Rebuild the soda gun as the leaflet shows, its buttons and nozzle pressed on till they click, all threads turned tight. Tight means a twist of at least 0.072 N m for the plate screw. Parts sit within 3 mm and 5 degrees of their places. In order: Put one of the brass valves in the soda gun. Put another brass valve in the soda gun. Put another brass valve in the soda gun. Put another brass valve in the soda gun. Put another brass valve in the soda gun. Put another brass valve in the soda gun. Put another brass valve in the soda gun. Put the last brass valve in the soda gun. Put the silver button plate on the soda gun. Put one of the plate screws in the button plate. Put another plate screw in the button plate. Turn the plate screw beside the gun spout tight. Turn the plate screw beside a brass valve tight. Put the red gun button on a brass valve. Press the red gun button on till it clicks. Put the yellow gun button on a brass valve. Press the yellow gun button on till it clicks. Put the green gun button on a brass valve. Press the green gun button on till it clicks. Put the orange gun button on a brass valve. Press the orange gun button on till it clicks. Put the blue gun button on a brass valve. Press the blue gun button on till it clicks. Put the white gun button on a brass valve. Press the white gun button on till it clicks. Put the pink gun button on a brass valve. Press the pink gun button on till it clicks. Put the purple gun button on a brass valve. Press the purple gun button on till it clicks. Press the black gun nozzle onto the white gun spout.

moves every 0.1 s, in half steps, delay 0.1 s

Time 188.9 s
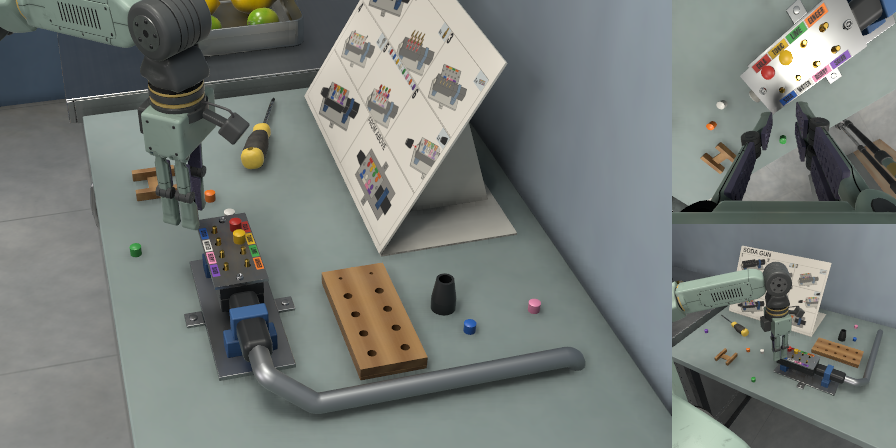C537 R453704532501600500461501408028e383662582

R420536536499508502500
R437546528499506502500
R453550521499504502500
R474548510
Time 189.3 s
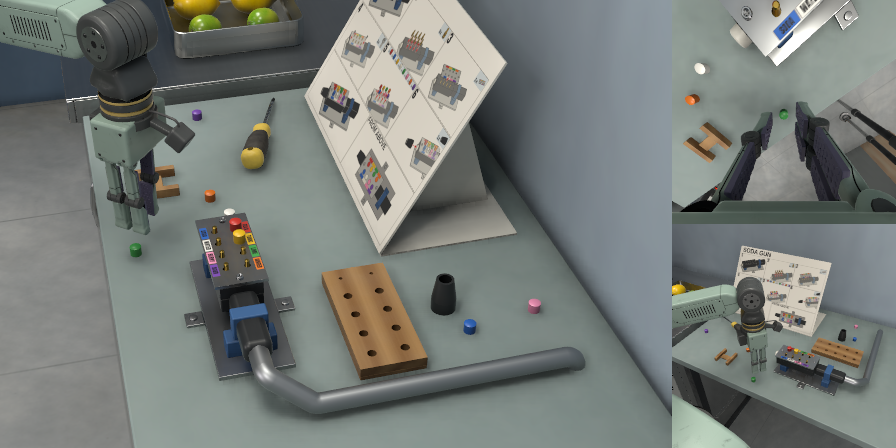C537 R438712538501600500457500410028e366670587

R487540505502502501500
R496524500
hold
hold
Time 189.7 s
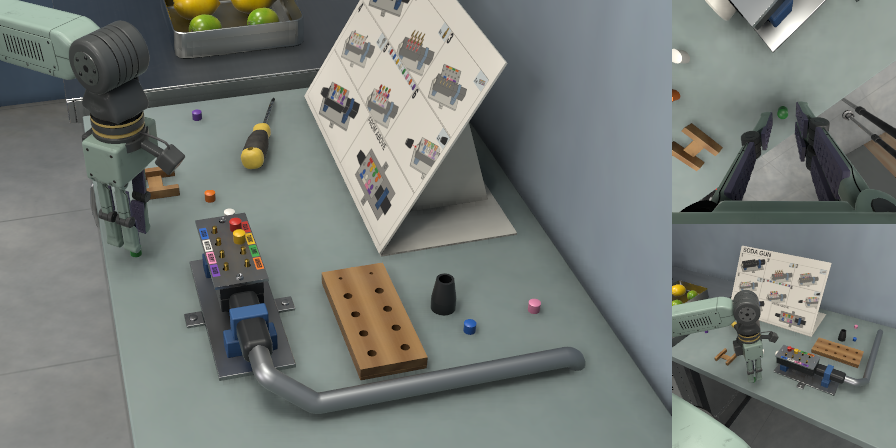C537 R435719539500600500456500410028e361674589

hold
R502510501
R501520503
R501524503
R501518503
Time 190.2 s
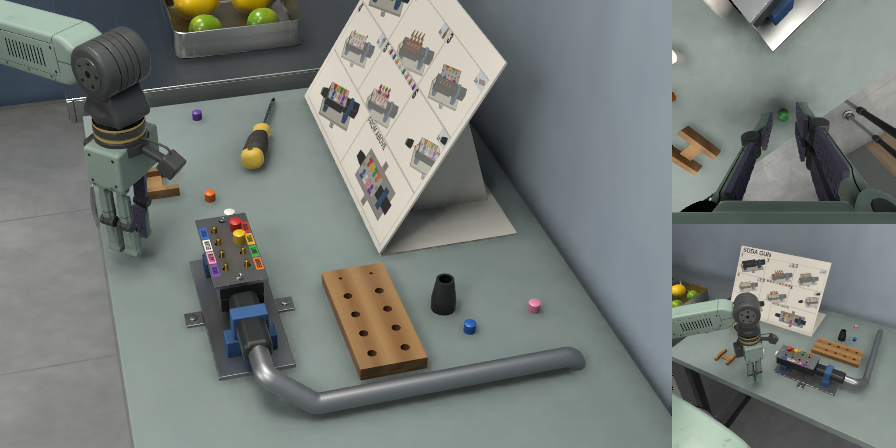C537 R435722540500600500456500410028e362675589

R502512501
R500508500
hold
hold
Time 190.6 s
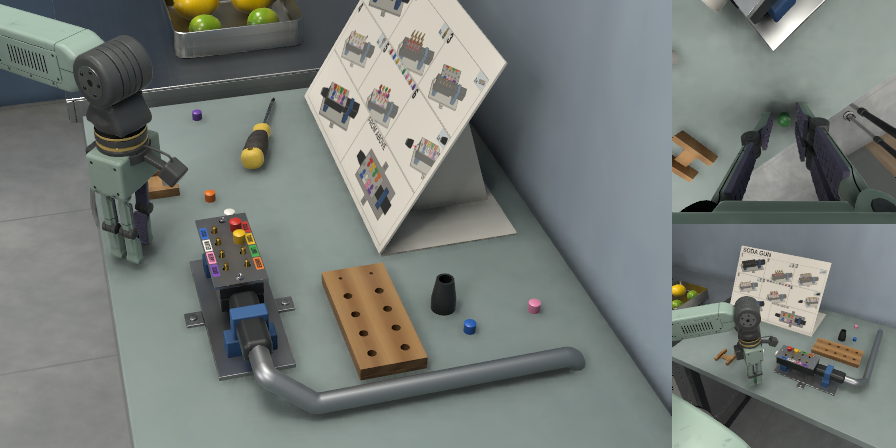C537 R436724540500600500456500410028e362676589

R500500500500500500472
hold
hold
hold
hold
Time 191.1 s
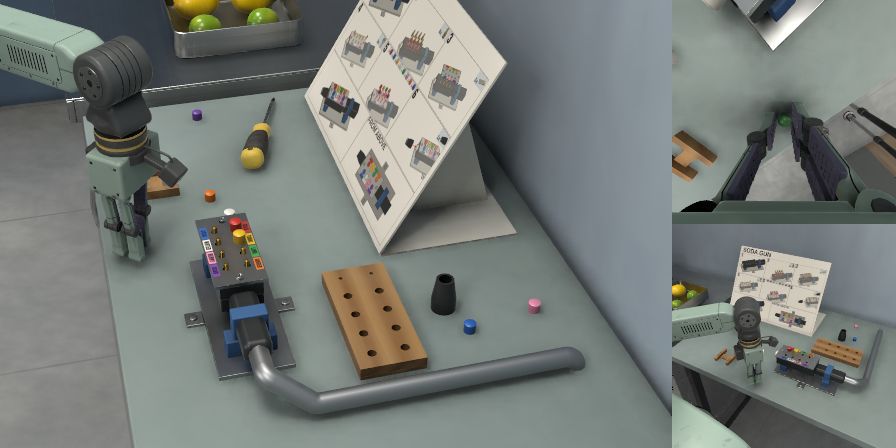C537 R436724540500600500456500410014e361677589

hold
hold
hold
R500496500
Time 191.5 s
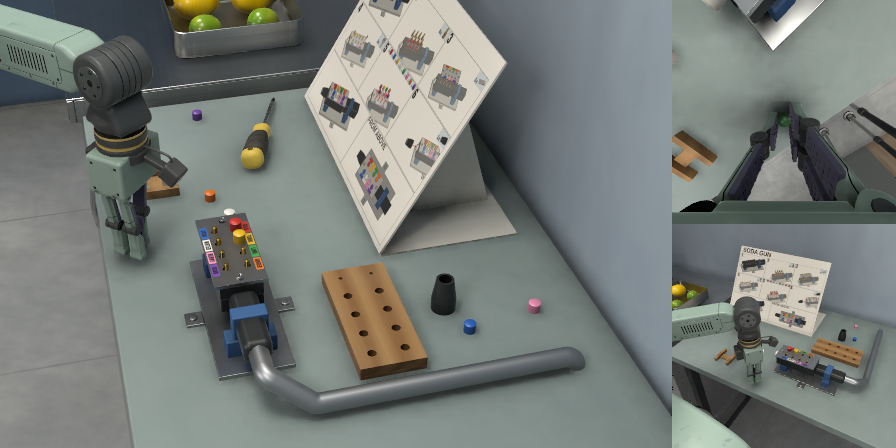C537 R436724540500600500456500410013e361677589

R503476499
R506454496
R518438490500504500500
R530436483500510500500
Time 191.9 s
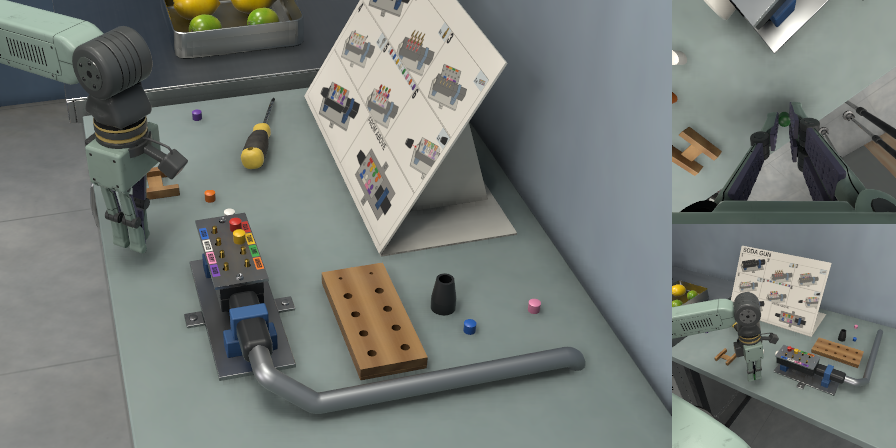C537 R436719539500600500456500410013e362674589

R546436475500512500500
R559442465500512500500
R570454457500512500500
R580462453500514500500
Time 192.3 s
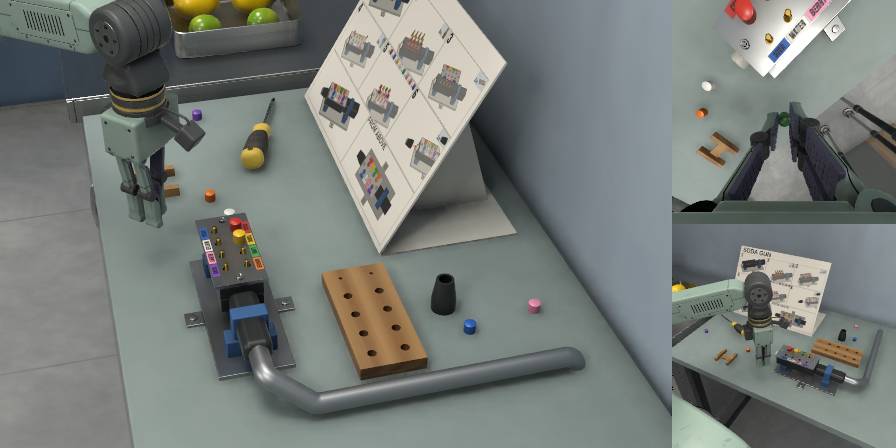C537 R445707535500600500449500414013e373667586

R584468450500514500500
R584472450499512497500
R577482456499510497500
R565492463501508498500
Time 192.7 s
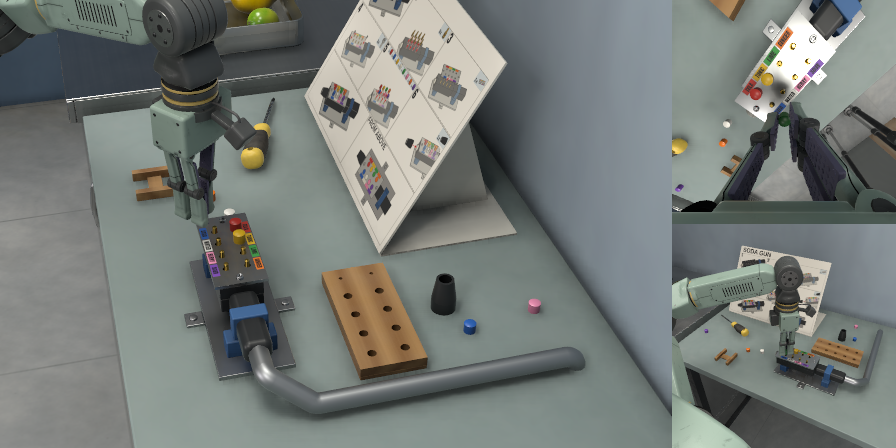C537 R461699525499600500441499419013e393661578

R545504474501506498500
R527514484
R514514493
hold
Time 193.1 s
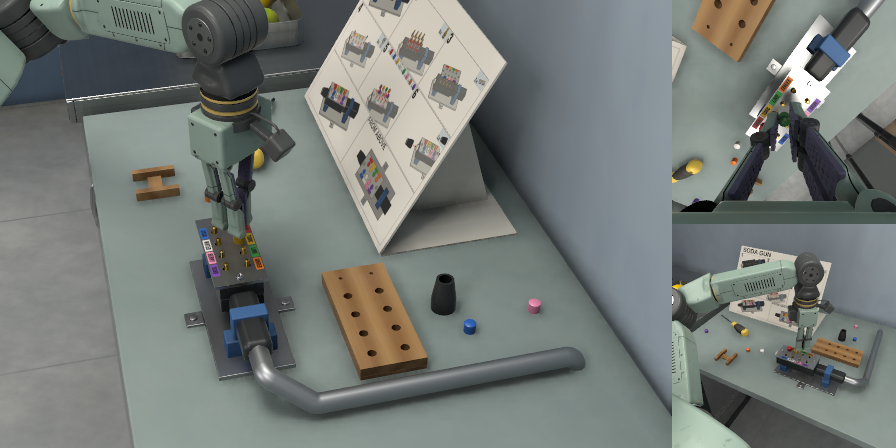C537 R471699519500600500438500422013e403660573

R500500500
hold
R500502500
R503512499
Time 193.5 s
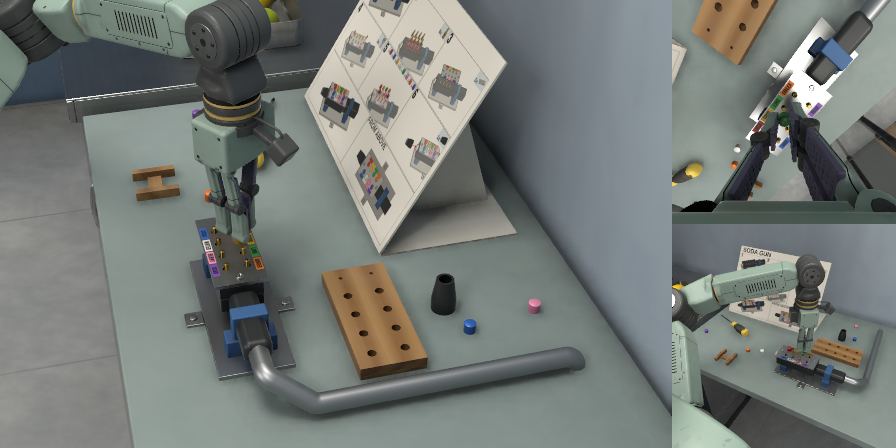C537 R472700518500600500438500421013e403661573

R506522496
R506524496
R503522499
R500516500
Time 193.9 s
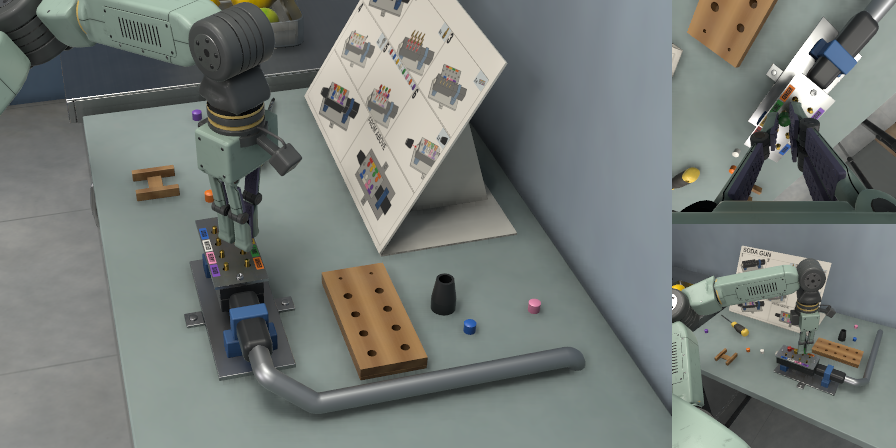C537 R473703518500600500438500421013e404662573

R500510500500500500510
R500504500500500500504
hold
hold
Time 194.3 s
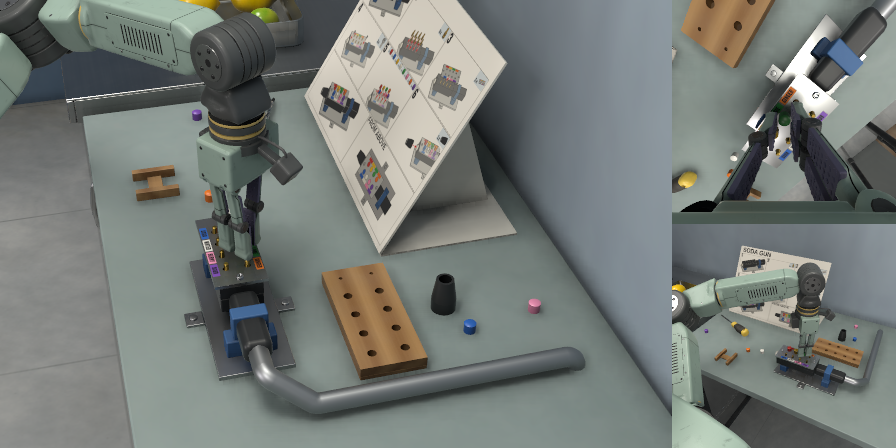C537 R473706518500600500438500421017e404663573

hold
R500492500
R500486500500500500483
hold
